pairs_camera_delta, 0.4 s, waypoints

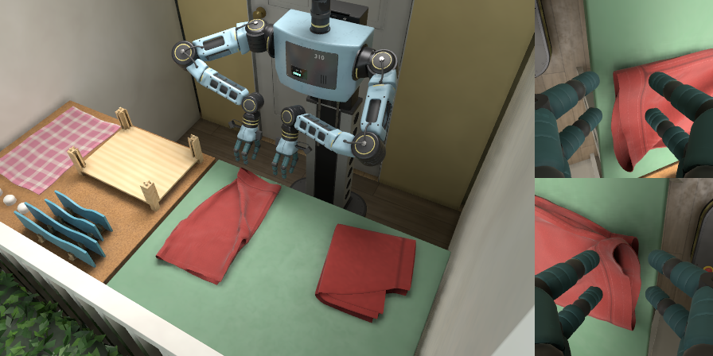R -82 -80 1689, -14 87 47, 49 -36 79, 39, tips 19 -28 131, 19 28 131, -19 28 131, -19 -28 131. L 60 -27 1632, -14 87 48, -49 36 -80, 40, tips 19 28 131, 19 -28 131, -19 -28 131, -19 28 131. Base. Camera 1282, -6 -67 -74

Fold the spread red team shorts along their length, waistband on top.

R: position x=-5 y=+17 z=+2 rotation rx=+2.7 ry=+1.2 rz=-1.3 grip=+8 thumb thumb_x=+0 thumb_y=-4 thumb_z=+0 index index_x=+0 index_y=+4 index_z=+0 middle middle_x=+0 middle_y=+4 middle_z=+0 ring ring_x=+0 ring_y=-4 ring_z=+0 | L: position x=-9 y=+17 z=+1 rotation rx=+3.0 ry=+1.1 rz=-1.2 grip=+8 thumb thumb_x=+0 thumb_y=+4 thumb_z=+0 index index_x=+0 index_y=-4 index_z=+0 middle middle_x=+0 middle_y=-4 middle_z=+0 ring ring_x=+0 ring_y=+4 ring_z=+0 | base forward=+0 left=+0 turn_left=+0.0
